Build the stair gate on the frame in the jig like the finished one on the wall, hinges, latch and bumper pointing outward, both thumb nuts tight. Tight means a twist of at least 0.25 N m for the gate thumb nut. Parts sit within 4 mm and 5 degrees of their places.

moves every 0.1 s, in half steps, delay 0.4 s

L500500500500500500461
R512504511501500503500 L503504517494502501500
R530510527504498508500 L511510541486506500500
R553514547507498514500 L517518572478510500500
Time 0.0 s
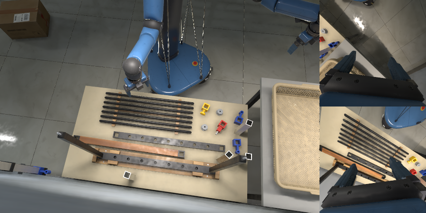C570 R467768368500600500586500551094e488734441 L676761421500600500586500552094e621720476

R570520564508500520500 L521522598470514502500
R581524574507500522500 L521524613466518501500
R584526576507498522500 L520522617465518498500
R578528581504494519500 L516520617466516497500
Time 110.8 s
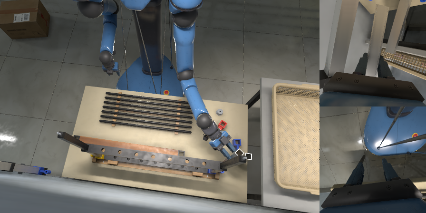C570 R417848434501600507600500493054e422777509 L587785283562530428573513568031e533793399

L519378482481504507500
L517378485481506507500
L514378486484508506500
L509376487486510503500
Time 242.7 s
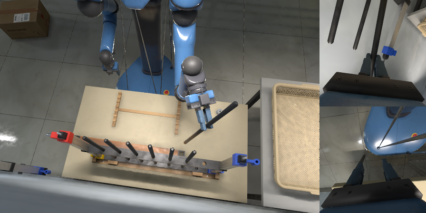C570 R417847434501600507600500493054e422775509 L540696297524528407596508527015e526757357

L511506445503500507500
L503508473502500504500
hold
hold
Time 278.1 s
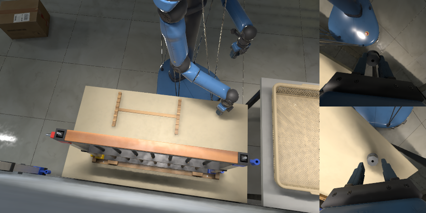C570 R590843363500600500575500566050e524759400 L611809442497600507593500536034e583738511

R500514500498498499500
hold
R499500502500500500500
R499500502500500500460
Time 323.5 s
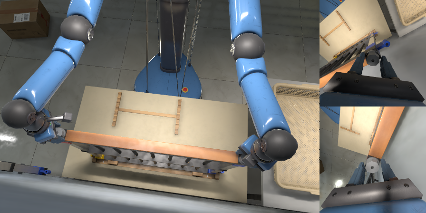C570 R407697296500600501555501417046e430654370 L567697273500600499579500439046e565655351

R500500500500390500500 L500498500500390500500
R501500503500390500500 L500500500500392500500
R501500503500390500500 L500500500500392500500
R500498500500392500500 L502498501500390500500
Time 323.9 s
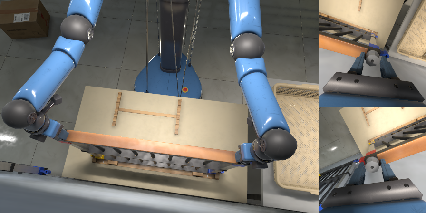C570 R406697296500600502599500486046e430653370 L567697273501600499598500520046e565655351

R500498500500392500500 L501498503498390499500
R500498500501390498500 L501498503498392499500
R500498500501390498500 L500500500499392502500
R500498500498390499500 L500498500499390502500
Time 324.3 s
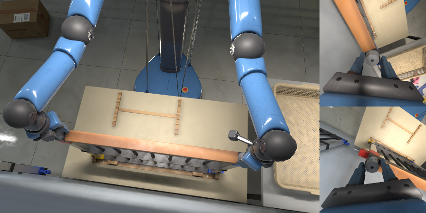C570 R406698296499600501576500565046e430654370 L567697273501600500551499586046e565654351

R501500503498390499500 L500498500500390500500
R499500502500390500500 L500500500500390500500
R500500500500398500491 L499500502500398500491
R500498500500438500500 L501498503500438500500
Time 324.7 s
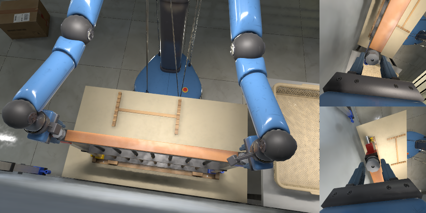C570 R406697296499600501502499600046e430654370 L567697273501600500469500595046e565655351

R500498500500480500500 L502498501500480500500
R502498501500498500491
L500500500500500500491
R503498499500500500491
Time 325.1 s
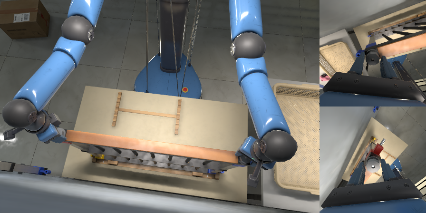C570 R406697296499600501438499578041e430655371 L567697273500600501416500554046e565654351

hold
hold
L499500502500500500491
hold
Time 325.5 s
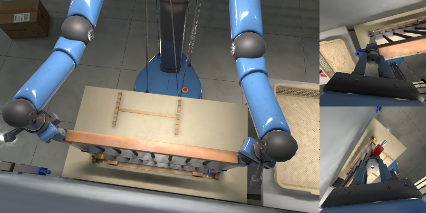C570 R406697296499600501437499577034e430655371 L567697273500600501415500553034e565654351

hold
R503498499500544500500 L499500502500544500500
R503498499498588499500 L499500502500588500500
R503498499497602501500 L499500502500602500500
R503498499499602502500 L499498502502602501500
R503498499498604499500 L499498502502602501500
R503498499498604499500 L498498503502604501500
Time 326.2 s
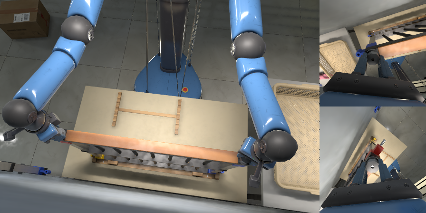C570 R406697296499600501456499590034e430655371 L567697273501600501429500571034e565654351

R503498499497602501500 L498498503502604501500
R503498499497602501500 L497498505502604501500
R503498499497604501500 L497498505503604502500
R503498499497604501500 L497498505503604502500
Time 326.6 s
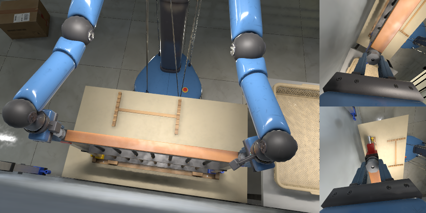C570 R406697296499600501532499595034e430655371 L567697273501600500499500600034e565654351

R503498499497604501500 L498498506503604502500
R503498499499600502500 L498498506503598502500
R503498499499576502500 L498498506503574499500
R503498499497550501500 L498498506503548499500
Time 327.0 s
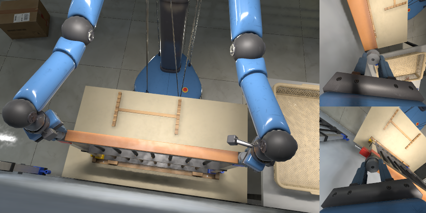C570 R406698296499600501593500536034e430655371 L567697272500600500577500564034e565654351

R501498503500492500500 L501498503500492500500
hold
L502498501
R502498501
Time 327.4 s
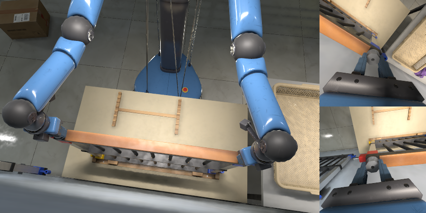C570 R406698296499600501599501485034e430655371 L567697272500600500599500517034e565654351

hold
R502498501500502500500 L502498501500504500500
R502498501500522500500 L501498503500536500500
R501498503500542500500 L501498503500568500500
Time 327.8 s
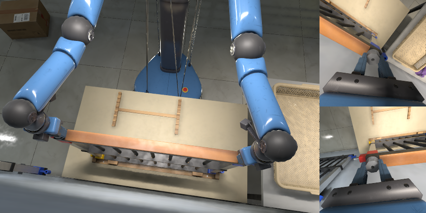C570 R406698296499600501600501491034e430655371 L567697272500600500597500523034e565654351

R501498503500534500500 L501498503500552500500
hold
R502498501 L503498502500506500500
hold
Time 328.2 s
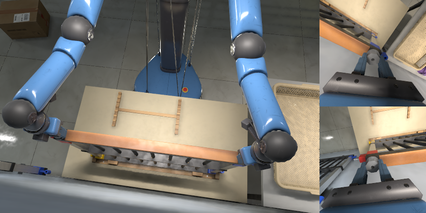C570 R406698296499600501598501481034e430654371 L567697272500600500600500506034e565654351

hold
hold
hold
R502498504
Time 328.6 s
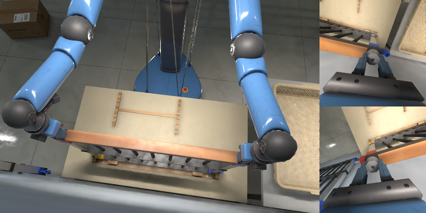C570 R406698296500600502596501473034e430654370 L567697272500600500600500491034e565654351

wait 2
R502498504 L503498502500548500500
L503498502500586500500
L504498501500564500500
L504498501500528500500
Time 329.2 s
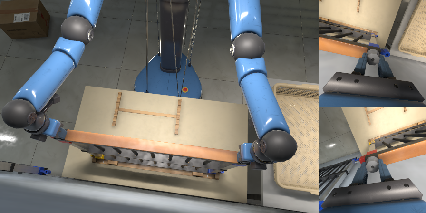C570 R406698296500600501596501473034e430654371 L567697272500600500600500491034e565655351

hold
hold
L502498501500500500500
hold
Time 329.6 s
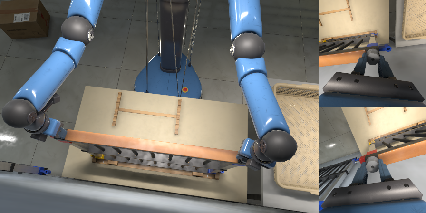C570 R406698297500600501596501473034e430655371 L567697272500600500588500453035e565654351

hold
hold
R501498503500504500526 L503498502500500500525
hold
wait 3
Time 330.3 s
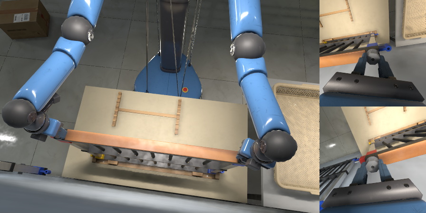C570 R406698297500600501596501472034e430655371 L567697272500600500588500453035e565654351

hold
R502496501
R500478500 L500478500500504500500
R498452499 L501450498
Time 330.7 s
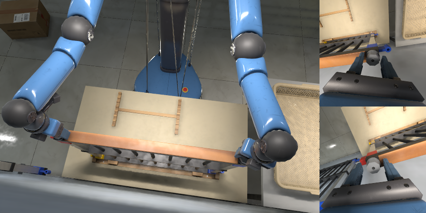C570 R406697297500600501596501471060e430655371 L567697273500600500588500453060e565654351

R496430495496500502500 L511420491491500499500
R493422488491502503500 L523404480484496499500
R487408479481502507500 L534396470477494499500
R482398473476502508500 L541398465472494498500
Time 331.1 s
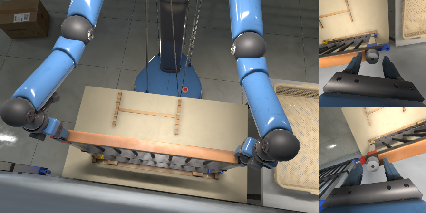C570 R406692296500600501596501471060e430652370 L567692272500600500587500451060e566652350

R484412477478502507500 L535418473477496499500
R487438484485500504500 L526442483484496499500
R491468492493500503500 L514468490
L503490495
